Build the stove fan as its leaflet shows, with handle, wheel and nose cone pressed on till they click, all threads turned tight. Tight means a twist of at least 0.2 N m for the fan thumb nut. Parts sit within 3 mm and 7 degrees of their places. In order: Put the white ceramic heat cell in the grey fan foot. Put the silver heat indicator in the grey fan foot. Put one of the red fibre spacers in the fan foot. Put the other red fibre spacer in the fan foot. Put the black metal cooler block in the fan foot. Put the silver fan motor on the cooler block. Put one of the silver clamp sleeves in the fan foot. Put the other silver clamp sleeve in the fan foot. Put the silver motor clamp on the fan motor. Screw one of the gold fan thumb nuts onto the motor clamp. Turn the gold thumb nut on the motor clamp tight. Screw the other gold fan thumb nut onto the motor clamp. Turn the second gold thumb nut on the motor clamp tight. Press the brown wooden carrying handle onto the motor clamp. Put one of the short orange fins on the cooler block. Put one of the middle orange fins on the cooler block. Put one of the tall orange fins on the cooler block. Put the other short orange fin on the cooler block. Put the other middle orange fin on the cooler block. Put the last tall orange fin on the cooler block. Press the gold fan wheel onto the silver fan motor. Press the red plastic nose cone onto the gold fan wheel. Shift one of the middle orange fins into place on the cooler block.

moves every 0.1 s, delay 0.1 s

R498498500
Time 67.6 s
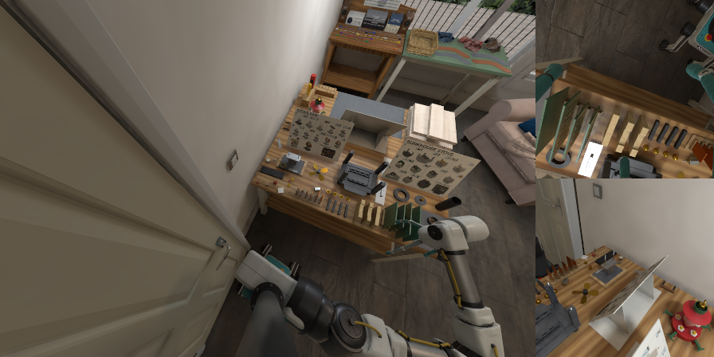C562 R658719279500600500417500555175t500404700i583548700m417548700e641667191

B503501503
B512503510
R499499501 B524506520
B535510530
B545513538
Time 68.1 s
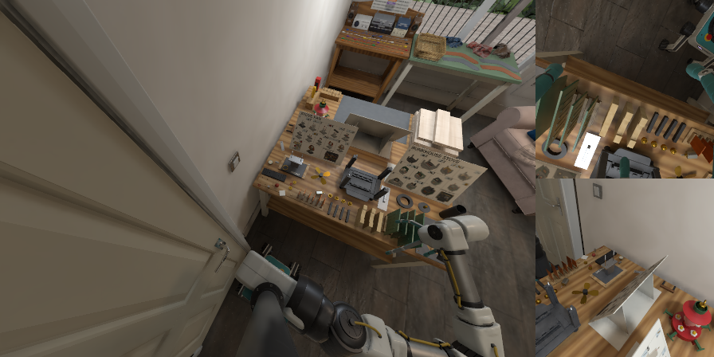C562 R658719280500600500417500555175t500404700i583548700m417548700e640667194

B553516545
B558517550
B561518553
B563518554
B561518553
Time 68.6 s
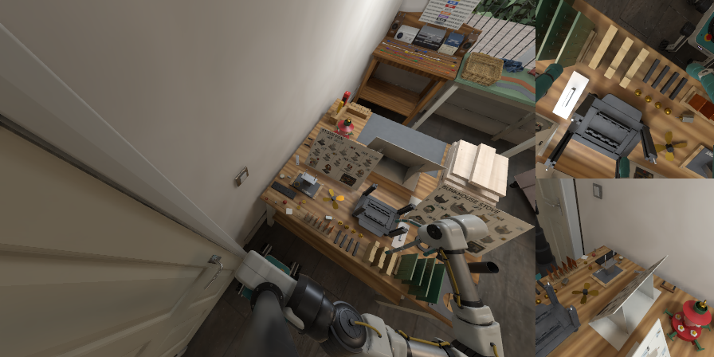C562 R657719280500600500417500555175t500404700i583548700m417548700e640667193

B557517549
B550515544
B542512537
B532509528
B521505518
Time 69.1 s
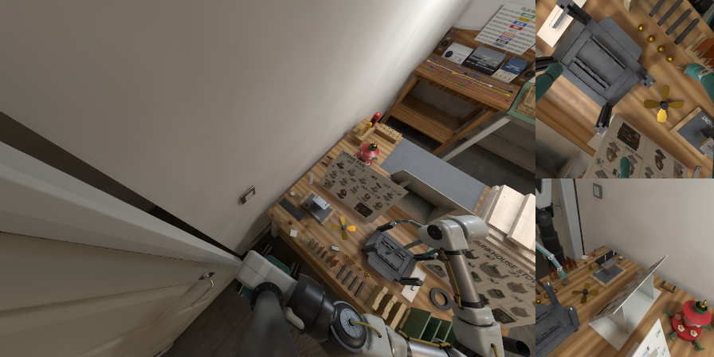C562 R658719278500600499417500555175t500404700i583548700m417548700e641667190

B509502508
hold
hold
hold
hold
